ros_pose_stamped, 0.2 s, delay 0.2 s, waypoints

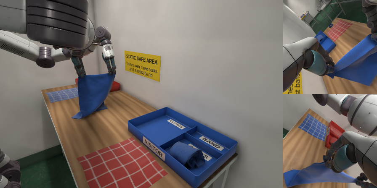R 525 9 254, 15 -2 -99, 21 98 1, 0, tips 23 45 153, 34 64 154, 7 61 153. L 700 -28 254, 14 -3 -99, 21 98 0, 0, tips 21 -48 154, 31 -65 156, 7 -64 154. Base. Camera 282 -935 477, 55 75 -36, 81 -59 1
right_pose: {position: {x: 0.5245, y: 0.0089, z: 0.2545}, orientation: {x: 0.103, y: 0.992, z: -0.002, w: 0.077}}
right_gripper: {position: 0.0000}
right_thumb: {thumb_x: 0.0228, thumb_y: 0.0454, thumb_z: 0.1531}
right_index: {index_x: 0.0343, index_y: 0.0637, index_z: 0.1536}
right_middle: {middle_x: 0.0069, middle_y: 0.0611, middle_z: 0.1534}
left_pose: {position: {x: 0.7004, y: -0.0283, z: 0.2537}, orientation: {x: 0.105, y: 0.992, z: -0.007, w: 0.071}}
left_gripper: {position: 0.0000}
left_thumb: {thumb_x: 0.0209, thumb_y: -0.0480, thumb_z: 0.1544}
left_index: {index_x: 0.0306, index_y: -0.0650, index_z: 0.1556}
left_middle: {middle_x: 0.0067, middle_y: -0.0637, middle_z: 0.1543}
base: {forward: 0.0000, left: 0.0000, turn_left: 0.000}

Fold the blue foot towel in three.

right_pose: {position: {x: 0.5218, y: -0.0149, z: 0.2774}, orientation: {x: 0.115, y: 0.991, z: 0.001, w: 0.066}}
right_thumb: {thumb_x: 0.0249, thumb_y: 0.0761, thumb_z: 0.1404}
right_index: {index_x: 0.0287, index_y: 0.0473, index_z: 0.1453}
right_middle: {middle_x: 0.0068, middle_y: 0.0531, middle_z: 0.1492}
left_pose: {position: {x: 0.6984, y: -0.0450, z: 0.2771}, orientation: {x: 0.117, y: 0.991, z: -0.003, w: 0.064}}
left_gripper: {position: 0.0002}
left_thumb: {thumb_x: 0.0253, thumb_y: -0.0846, thumb_z: 0.1381}
left_index: {index_x: 0.0283, index_y: -0.0410, index_z: 0.1448}
left_middle: {middle_x: 0.0070, middle_y: -0.0537, middle_z: 0.1490}
base: {forward: 0.0000, left: -0.0005, turn_left: 0.000}
